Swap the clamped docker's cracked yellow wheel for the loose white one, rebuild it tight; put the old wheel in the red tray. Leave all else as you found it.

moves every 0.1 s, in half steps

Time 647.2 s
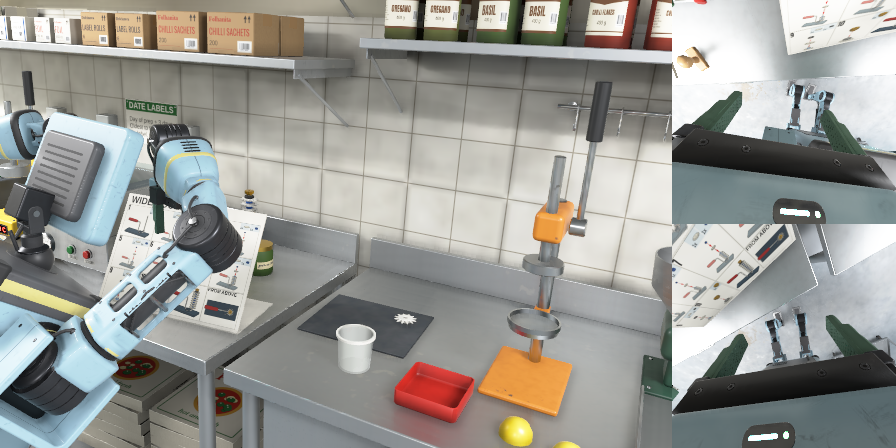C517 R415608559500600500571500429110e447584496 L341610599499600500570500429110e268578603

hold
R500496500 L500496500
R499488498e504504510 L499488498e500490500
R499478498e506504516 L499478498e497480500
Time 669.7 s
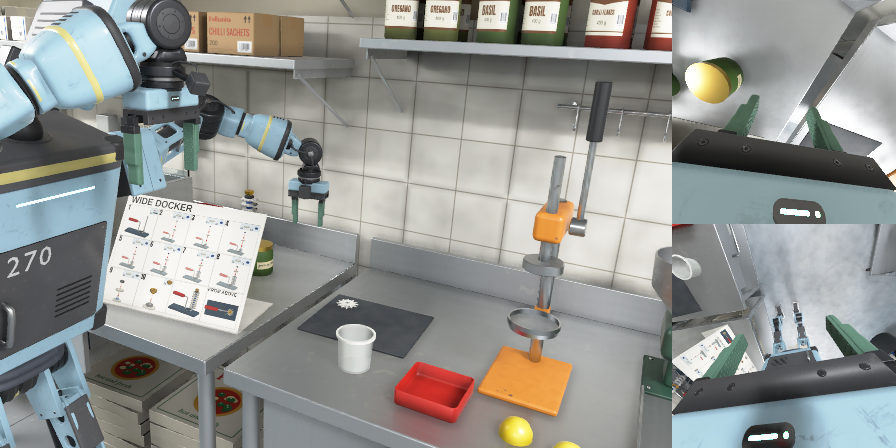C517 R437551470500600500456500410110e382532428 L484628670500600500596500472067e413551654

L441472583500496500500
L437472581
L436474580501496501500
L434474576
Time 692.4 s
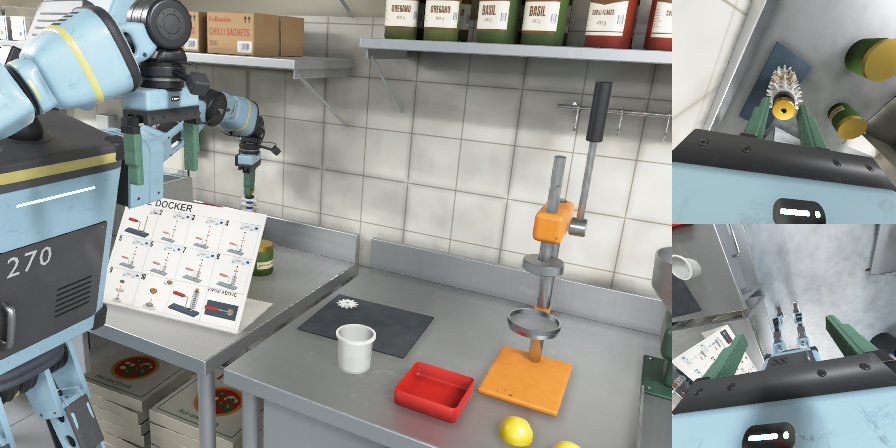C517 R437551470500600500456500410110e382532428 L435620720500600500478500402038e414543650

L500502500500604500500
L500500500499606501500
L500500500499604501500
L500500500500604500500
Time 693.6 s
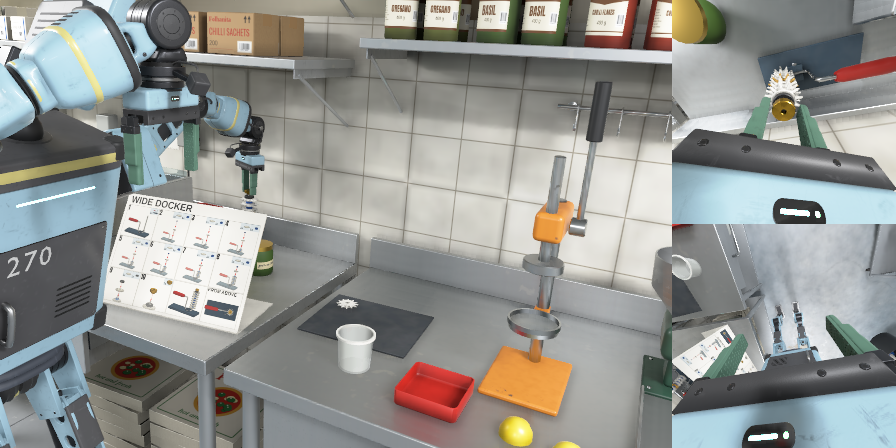C517 R437551470500600500456500410110e382532428 L435621720500600500447499585038e400544656

L501500499499604501500
L500498500499604501500
L500500500499604501500
L500500500499606501500
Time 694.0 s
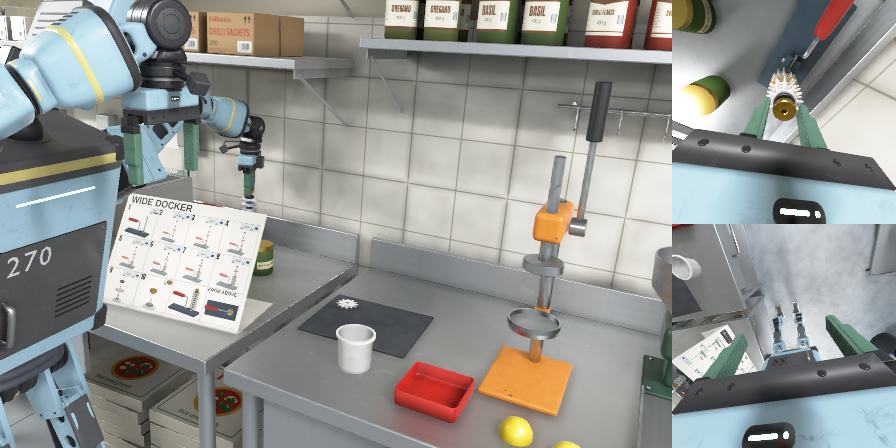C517 R437551470500600500456500410110e382532428 L435621720499600500522500597038e395546657

L500500500497606500500
L500500500497604500500
L500502500499604501500
L500502500500594500500
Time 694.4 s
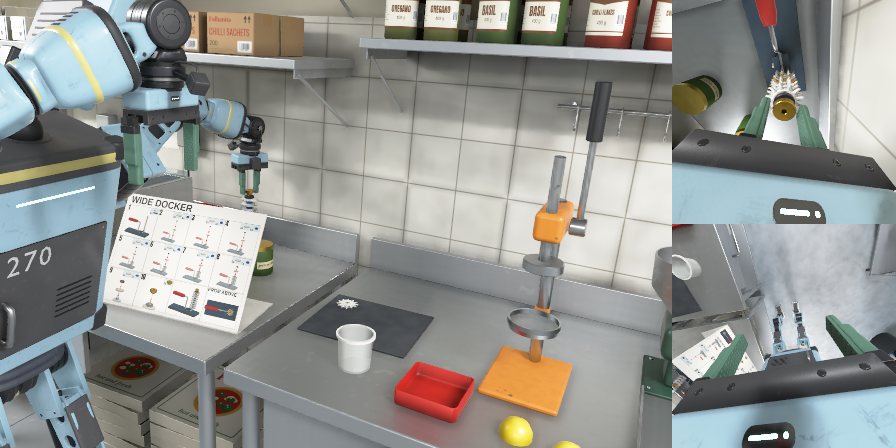C517 R437551470500600500456500410110e382532428 L435621720499600500579501561038e392548659

L501500501500572500500
L500498500500546500500
hold
L500500500500504500500
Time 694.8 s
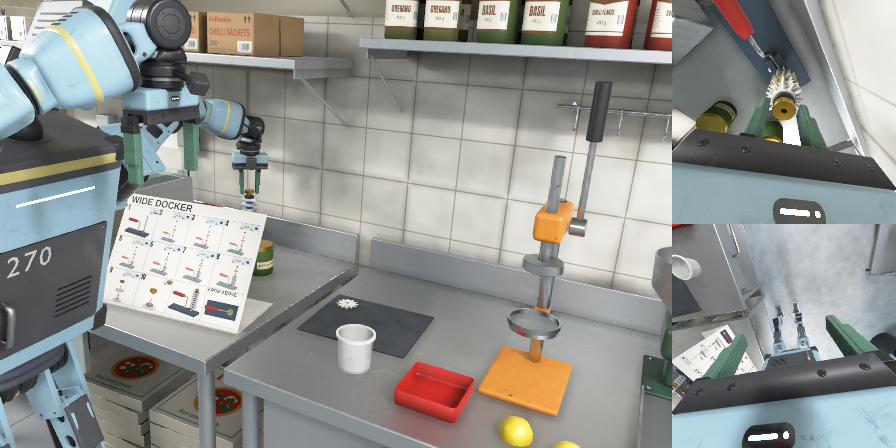C517 R437551470500600500456500410110e382532428 L435621720500600500596500528038e390549660

hold
L500500500500500500462
hold
hold
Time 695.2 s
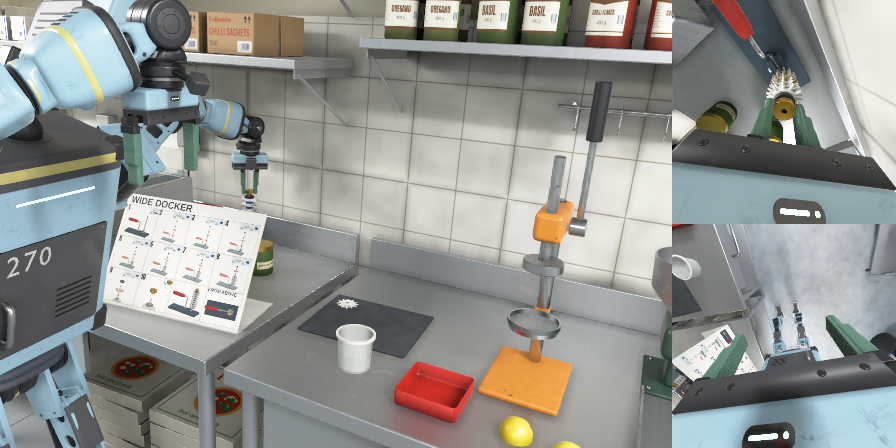C517 R437551470500600500456500410110e382532428 L435621720500600500596500528027e390549660

hold
L500500500500488500500
L500500500500466500500
L500500500500440500500
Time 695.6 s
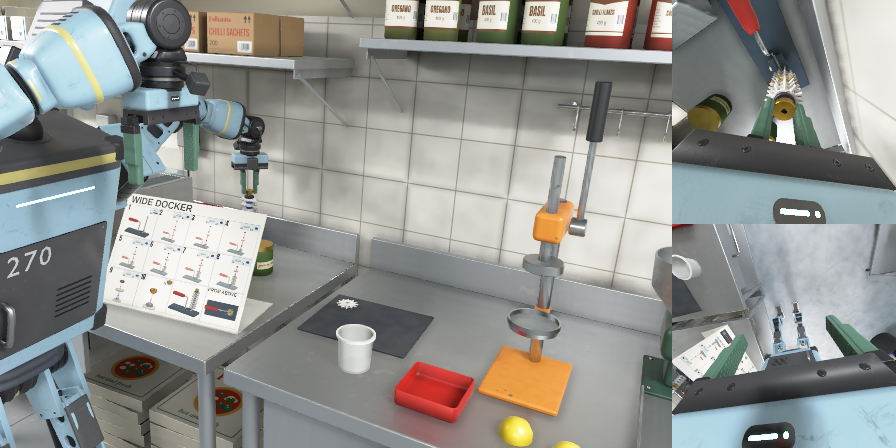C517 R437551470500600500456500410110e382532428 L435621720500600500590500544027e391549660

L500500500500416500500
L500500500501402499500
L500500500501396499500
L500500500501394499500
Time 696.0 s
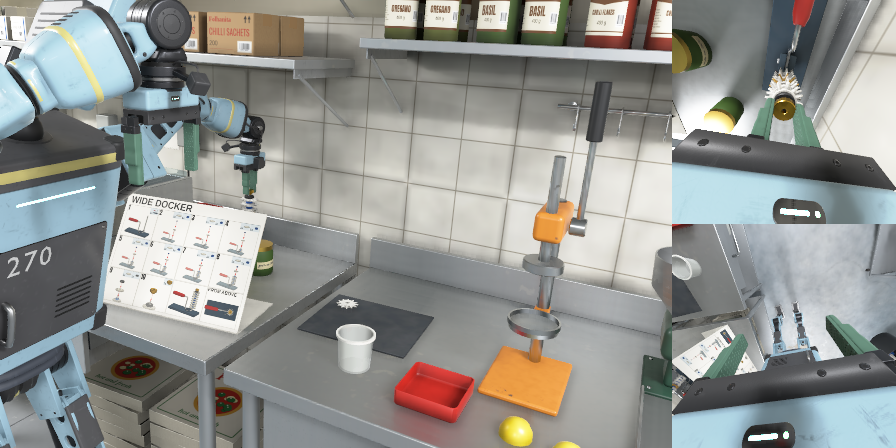C517 R437551470500600500456500410110e382532428 L435621720500600500537500593027e394547658

L500500500503396500500
L500500500503394500500
L499500499503394500500
L499500499503394500500
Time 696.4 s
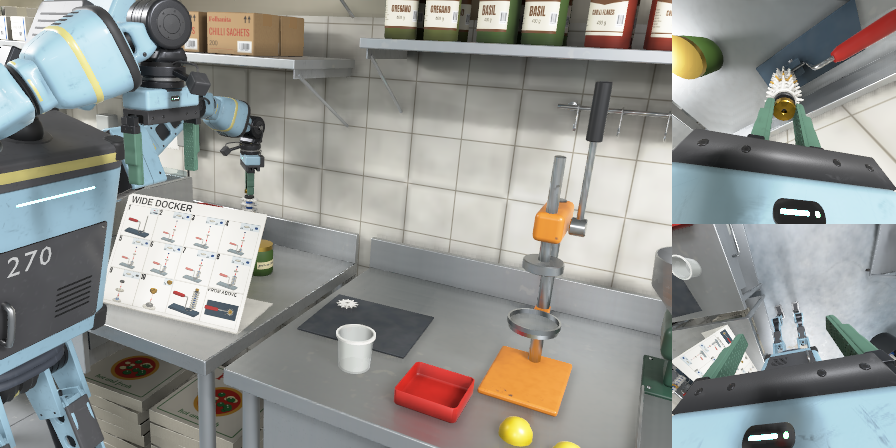C517 R437551470500600500456500410110e382532428 L435621720500600500460500592027e398545657

L499500499503396500500
L499500499503396500500
L499500499501396501500
L499500499501396501500e530492488
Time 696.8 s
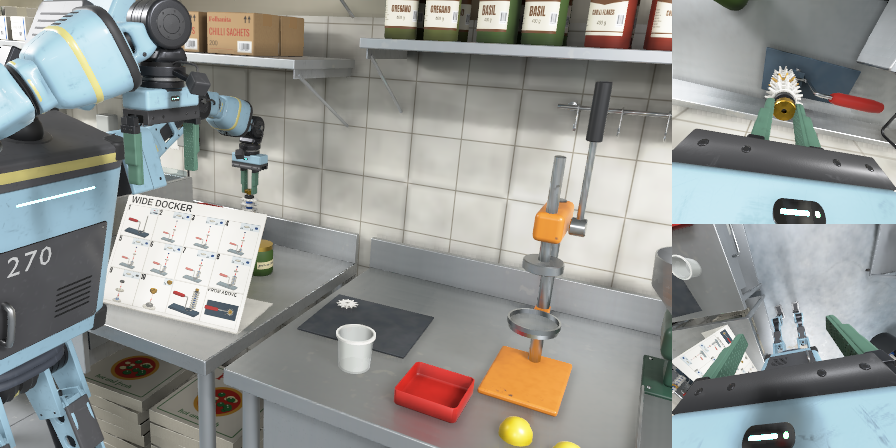C517 R437551470500600500456500410110e382532428 L435621720500600500407500537027e402544655

L499500499501396501500
L499500499501396501500
L500500497501396501500
L500500497501396501500
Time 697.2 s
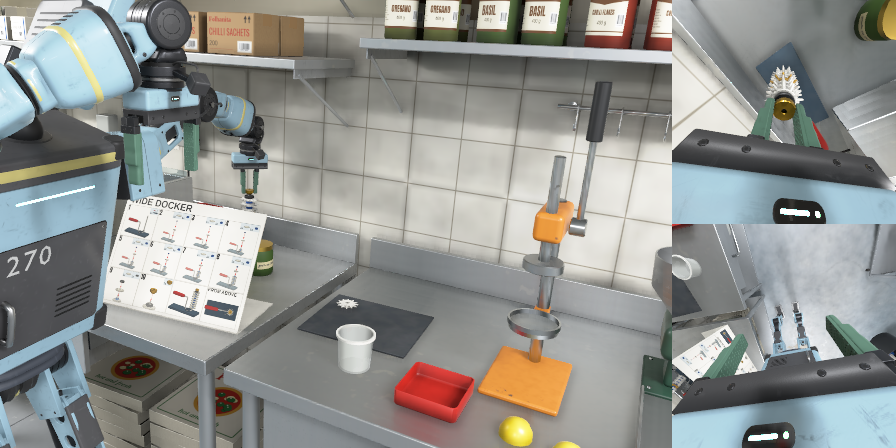C517 R437551470500600500456500410110e382532428 L435621720500600500408500461027e407543653

L500498497501396501500
L500498497501396501500
L500498497503394500500
L500498497503396500500
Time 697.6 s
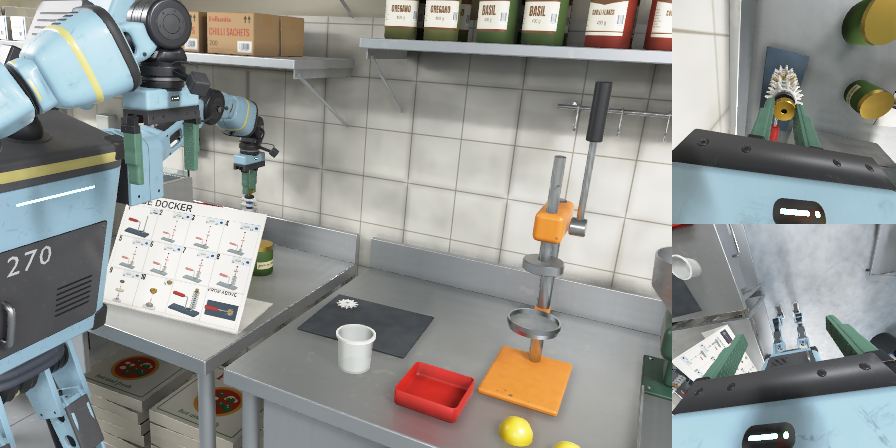C517 R437551470500600500456500410110e382532428 L435621720500600500463500407027e412543650

L500498497501394499500
L501498499501394499500
L500498500503396500500
L500498500503396500500
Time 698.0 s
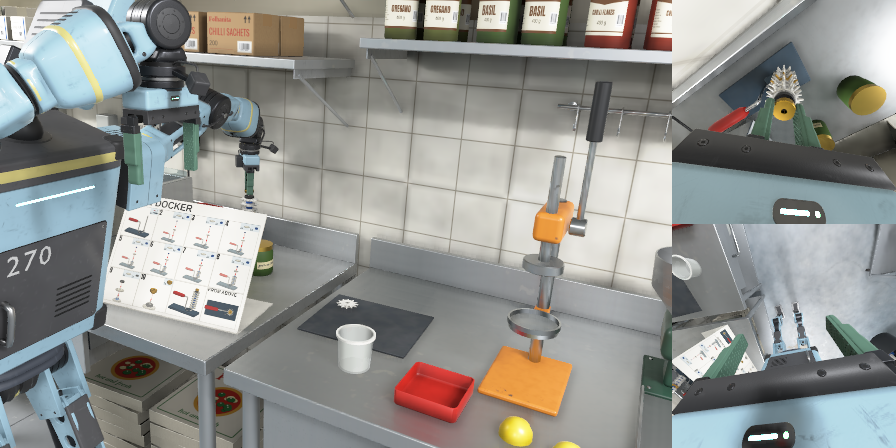C517 R437551470500600500456500410110e382532428 L435621720500600500530500405027e417544649

L500498500503394500500
L500498500503406500500
L500498500503428500500
L500498500501454501500
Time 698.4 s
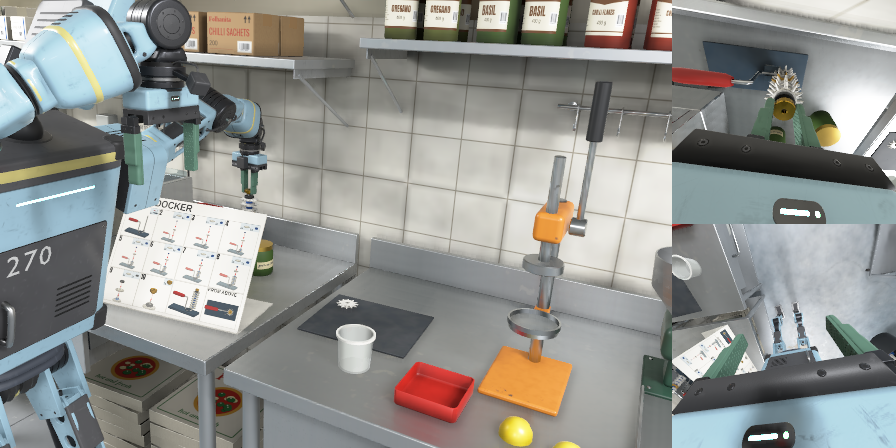C517 R437551470500600500456500410110e382532428 L435621720500600500585500448027e420546648

L500498500501480501500
hold
hold
L499498501501500501511
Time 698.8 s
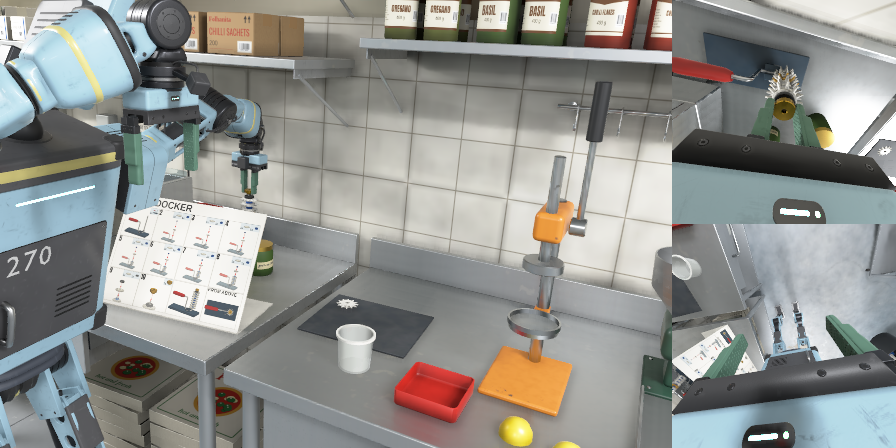C517 R437551470500600500456500410110e382532428 L435620720500600500588500452028e421546647

hold
hold
hold
L500502500500504500500
L500500500500522500500
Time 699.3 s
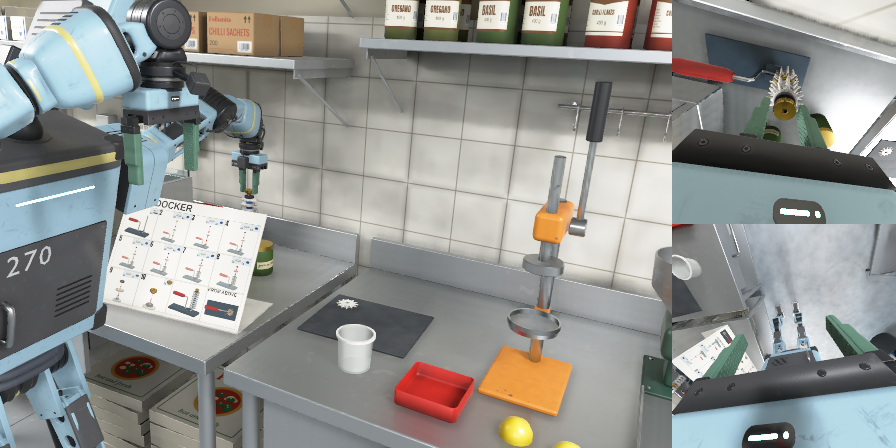C517 R437551470500600500456500410110e382532428 L435620720500600500587501452038e421546647

L501500499500546500500
L501500499500574500500
L500500500499594501500
L500500500499602501500
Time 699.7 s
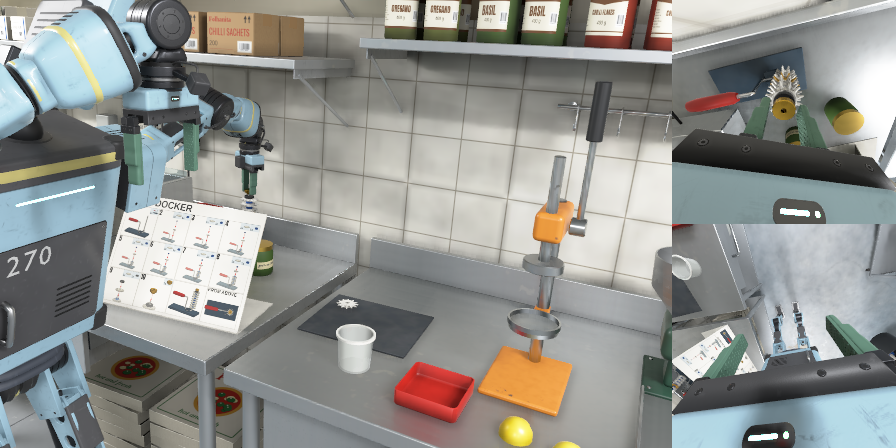C517 R437551470500600500456500410110e382532428 L435620720499600500552501415038e418544648

L500500500497604500500
L500500500497606500500
L500500500499604501500
L500500500500604500500
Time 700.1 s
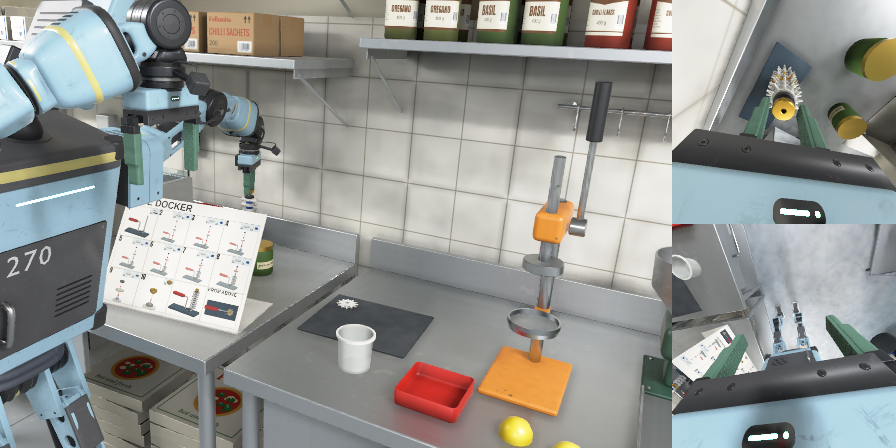C517 R437551470500600500456500410110e382532428 L435620720499600500478500403038e414543650

L500500500500604500500
L500500500499604501500
L500500500499606501500
L500500500499606501500
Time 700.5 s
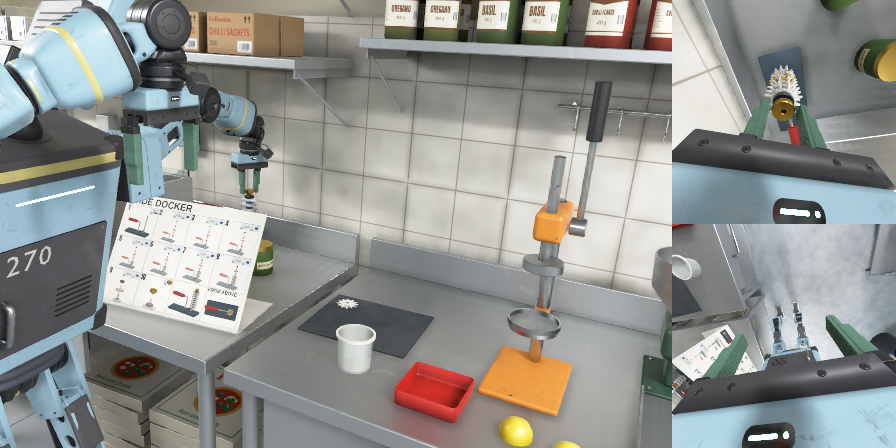C517 R437551470500600500456500410110e382532428 L435620720499600500415499447038e409542652

L500500500500604500500
L500500500499604499500
L500500500497604500500
L501500501499604501500
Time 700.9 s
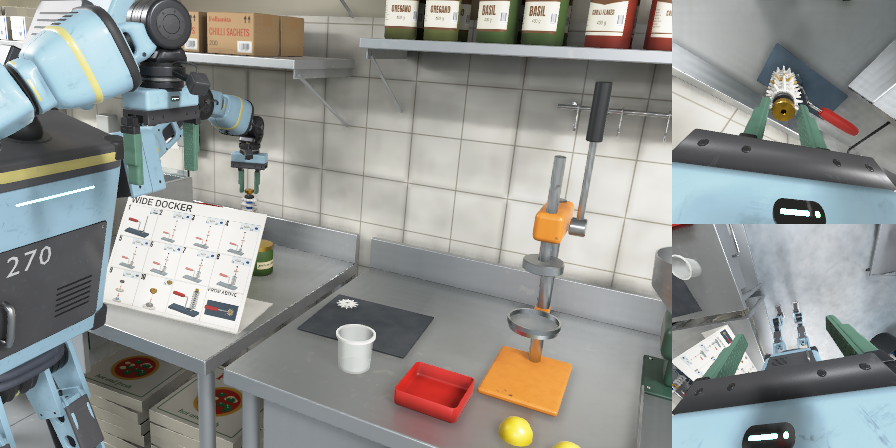C517 R437551470500600500456500410110e382532428 L435620720500600500402500522038e404543654

L501502501499606501500
L500500500500606500500
L499500499500604500500
L500500500499604501500
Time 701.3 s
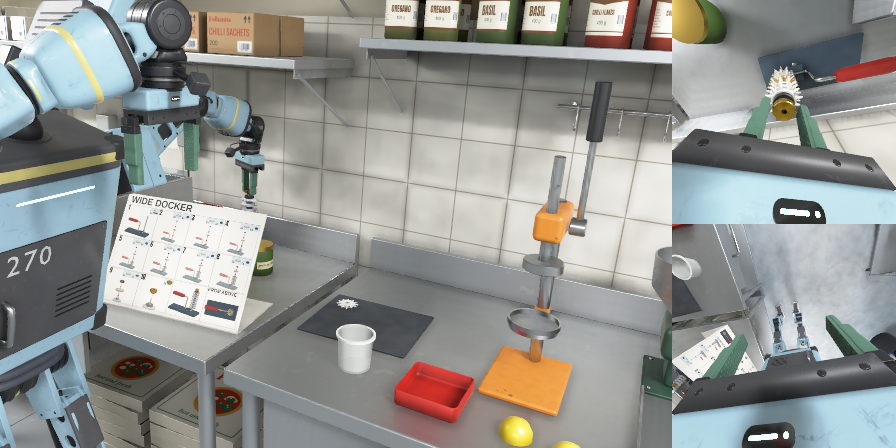C517 R437551470500600500456500410110e382532428 L435620720500600501447499585038e399543656

L500500500499606501500
L501500499499604501500
L500500500499600501500
L500500500497584500500
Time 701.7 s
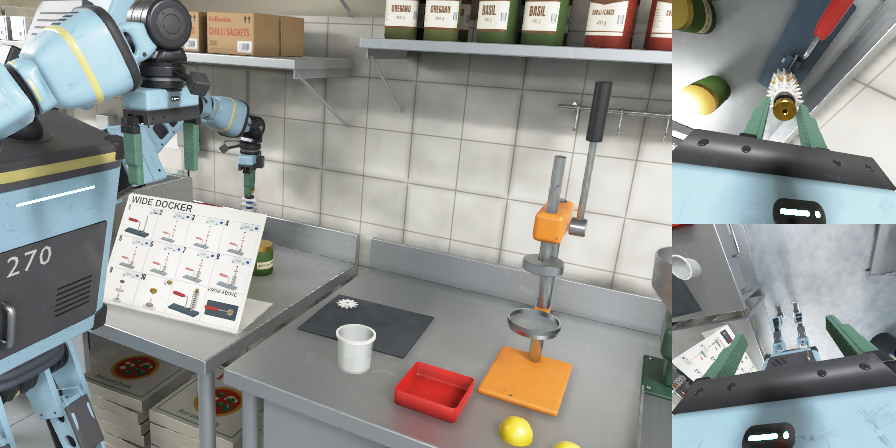C517 R437551470500600500456500410110e382532428 L435620720499600501521500598038e395545657

L500500500499560499500
L500500500500532500500
L500500500
hold
